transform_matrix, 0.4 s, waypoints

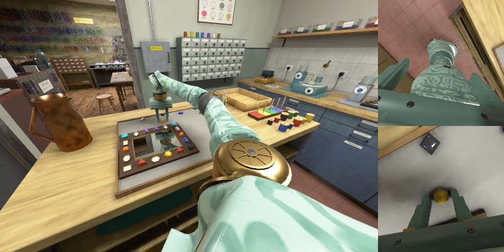R 463 -602 1088, 1 0 -100, -80 -60 -1, 37. L 337 90 1392, 0 0 -100, 0 -100 0, 110. Base. Head -68 32. Camera 90 -83 1427, 33 -79 -52, -92 -38 0
right matrix: 0.596 -0.803 0.005 0.463 -0.803 -0.596 0.002 -0.602 0.002 -0.005 -1.000 1.088; gripper: 0.037
left matrix: 1.000 0.002 -0.001 0.337 0.002 -1.000 -0.001 0.090 -0.001 0.001 -1.000 1.392; gripper: 0.110
base: 0.000 0.000 0.000
head: -1.179 0.550

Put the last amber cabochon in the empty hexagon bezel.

right matrix: 0.595 -0.803 0.008 0.463 -0.803 -0.595 0.000 -0.603 0.005 -0.006 -1.000 1.088; gripper: 0.000
base: 0.000 0.000 0.001
head: -1.177 0.550
